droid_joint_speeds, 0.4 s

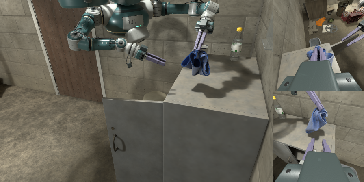R joints 68 40 -90 113 30 -22 42, 396 47 1062, 47 78 -40, 86 -51 1, 27. L joints 84 58 -77 82 113 -58 -37, 479 188 1132, 43 -60 -67, -81 -58 0, 7. Torso joints 644. Camera 1237 -397 1435, -82 29 -49, 36 93 -7

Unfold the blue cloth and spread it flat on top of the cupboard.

[0.54, -0.21, -0.16, -0.21, 1.30, -0.11, -0.85, 0.69, -0.01, 0.01, 0.00, 0.01, 0.00, 0.01, 0.00, 0.95, 0.004]
